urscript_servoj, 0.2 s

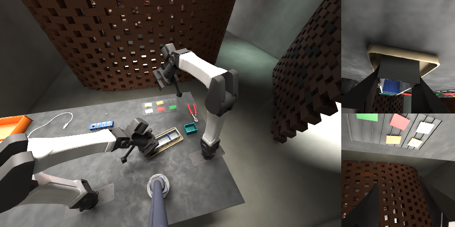R joints 12 9 82 52 83 -6, 465 -194 200, 56 25 -79, -36 93 4, 75. L joints 62 -1 133 16 80 -16, 197 -4 23, 8 -55 -83, 99 15 0, 56. Camera -88 -26 641, 60 -22 -77, -34 -94 0
servoj([0.2147, 0.1543, 1.4341, 0.9092, 1.4443, -0.0994]) # right
rq_move(0) # right
servoj([1.0899, -0.0221, 2.3172, 0.2789, 1.3878, -0.2734]) # left
rq_move(66) # left

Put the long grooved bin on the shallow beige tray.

servoj([1.0873, -0.0203, 2.3249, 0.2515, 1.3806, -0.2737]) # left
rq_move(100) # left
